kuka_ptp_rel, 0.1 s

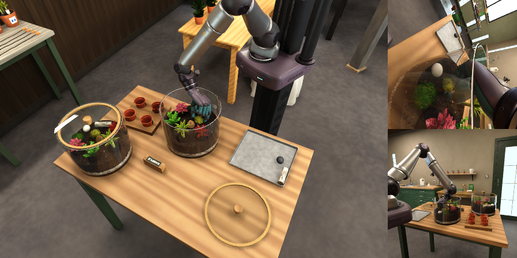R joints -13 48 -34 110 -105 -73 -11, 469 38 108, 38 18 -91, -42 91 0, 27, tips 15 18 125, 15 76 126, 7 44 74, -10 40 66, -21 39 60. Torso joints 785. Base. Camera 924 678 930, -36 -55 -75, -81 59 -4

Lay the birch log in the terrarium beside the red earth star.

PTP_REL {A1 -0.86, A2 -1.05, A3 -0.83, A4 -0.18, A5 -1.10, A6 -0.34, A7 3.91}
GRIP(27.1)
